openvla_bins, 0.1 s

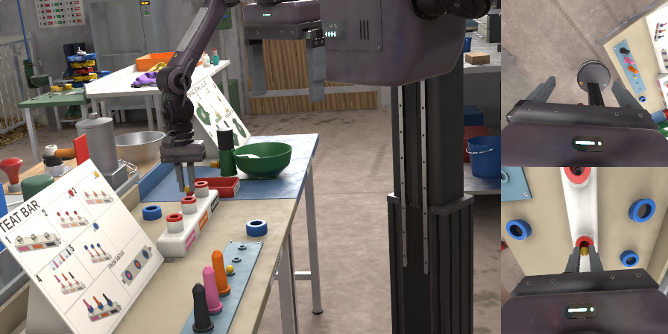R -168 53 1725, 9 96 28, -98 3 20, 16. L 51 -109 919, 9 96 28, -63 -16 76, 110. Base. Camera 639, -9 -96 -28

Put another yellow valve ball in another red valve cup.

128 132 129 128 128 127 26 128 128 128 128 128 128 255 128 128 128
